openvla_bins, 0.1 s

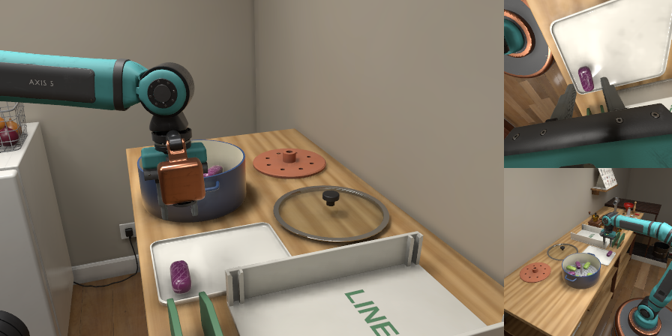R -134 78 809, 4 95 32, 97 -12 22, 43. Camera 1381, -2 -92 -39

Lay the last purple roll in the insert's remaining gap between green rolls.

128 143 127 128 128 128 100
